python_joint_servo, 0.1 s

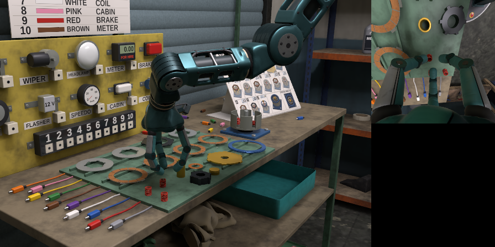R joints -58 31 55 -38 -89 -92, 372 349 63, -7 -4 -100, -86 50 4, 29, tips 0 -22 152, 20 11 152, -20 11 153. Torso joints 837. Base. Camera -205 1055 414, 57 -78 -26, -80 -60 1
arm.servo_j([-1.011, 0.547, 0.955, -0.660, -1.554, -1.601])
arm.gripper.move(0.029)
arm.move_thumb(0.000, -0.022, 0.152)
arm.move_index(0.020, 0.011, 0.152)
arm.move_middle(-0.020, 0.011, 0.153)
torso.move(0.837)
base.move(0.000, 0.000, 0.000)

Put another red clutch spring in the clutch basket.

arm.servo_j([-1.012, 0.565, 0.875, -0.661, -1.506, -1.562])
arm.move_thumb(0.000, -0.023, 0.153)
arm.move_index(0.020, 0.012, 0.153)
arm.move_middle(-0.020, 0.012, 0.153)
